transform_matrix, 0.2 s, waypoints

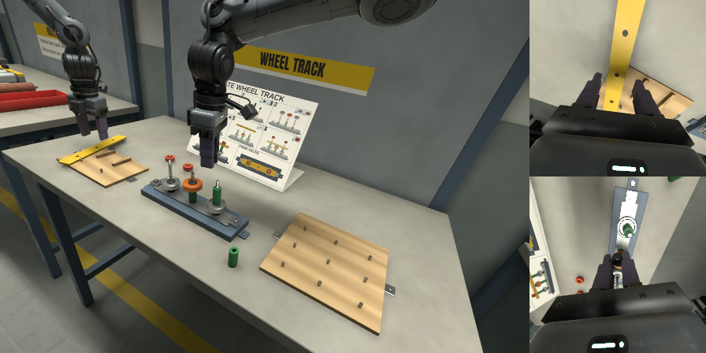R 310 -68 995, 0 0 -100, -96 -26 0, 19. L 365 429 906, 0 1 -100, 24 -97 0, 56. Base. Camera -109 -365 1255, 82 30 -49, 41 -90 14
right matrix: 0.264 -0.965 0.004 0.310 -0.965 -0.264 -0.002 -0.068 0.003 -0.003 -1.000 0.995; gripper: 0.019
left matrix: 0.970 0.241 0.000 0.365 0.241 -0.970 0.005 0.429 0.001 -0.005 -1.000 0.906; gripper: 0.056
base: 0.000 0.000 0.000

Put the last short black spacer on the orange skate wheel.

right matrix: 0.196 -0.981 0.004 0.299 -0.981 -0.196 -0.002 -0.036 0.003 -0.003 -1.000 0.995; gripper: 0.000
left matrix: 0.969 0.247 -0.002 0.365 0.247 -0.969 0.004 0.429 -0.001 -0.005 -1.000 0.906
